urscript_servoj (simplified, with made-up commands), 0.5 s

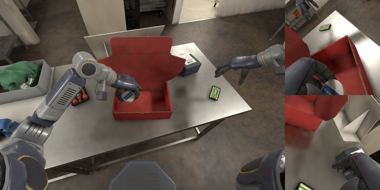R joints 66 77 -71 57 104 -86 -71, 523 -421 144, 0 0 -100, 50 87 0, 93, tips 15 -7 124, 20 100 126, 4 100 125, -12 101 122, -28 101 104. L joints 41 51 -65 108 70 -86 -22, 419 59 135, 0 0 -100, -28 96 0, 45, tips 15 -14 124, 21 -73 126, 4 -75 125, -13 -68 121, -27 -70 110. Torso joints 516. Base. Head 0 55. Camera 106 -1 606, 57 0 -82, 0 -100 0
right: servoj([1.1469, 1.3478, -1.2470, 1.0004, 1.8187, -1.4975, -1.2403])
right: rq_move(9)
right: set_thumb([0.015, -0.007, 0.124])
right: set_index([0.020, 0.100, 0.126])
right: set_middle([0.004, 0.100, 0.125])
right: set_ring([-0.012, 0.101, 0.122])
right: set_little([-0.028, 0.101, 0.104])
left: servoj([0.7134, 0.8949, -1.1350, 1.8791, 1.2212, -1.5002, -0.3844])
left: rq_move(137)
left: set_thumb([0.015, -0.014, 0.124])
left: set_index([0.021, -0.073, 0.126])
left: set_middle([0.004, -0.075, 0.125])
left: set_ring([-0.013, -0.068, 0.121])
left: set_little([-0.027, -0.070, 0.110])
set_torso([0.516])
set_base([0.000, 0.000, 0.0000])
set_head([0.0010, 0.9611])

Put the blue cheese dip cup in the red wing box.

right: set_middle([0.004, 0.101, 0.125])
right: set_ring([-0.012, 0.100, 0.122])
left: servoj([0.7778, 0.7550, -1.2436, 1.8445, 1.1067, -1.4214, -0.4928])
left: rq_move(176)
left: set_thumb([0.015, -0.027, 0.123])
left: set_index([0.021, -0.066, 0.125])
left: set_middle([0.004, -0.069, 0.124])
left: set_ring([-0.013, -0.067, 0.122])
set_base([0.000, 0.000, 0.0001])
